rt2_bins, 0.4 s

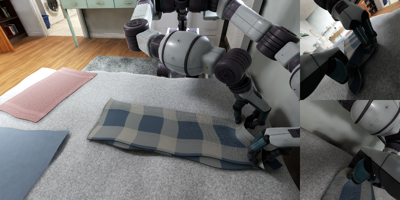R 854 295 59, -2 -11 -99, 9 99 -11, 4, tips 20 47 152, 29 71 153, 6 72 154. L 986 336 27, 9 -24 -97, 3 97 -24, 3, tips 23 -55 149, 29 -78 154, 6 -78 153. Camera 1357 73 544, -75 -20 -63, -22 97 -5

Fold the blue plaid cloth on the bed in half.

0 128 128 128 128 128 128 255 128 128 128 128 128 128 128 128 128 128 128 141 128 128 128 254 127 137 133 128 122 131 128 126 130
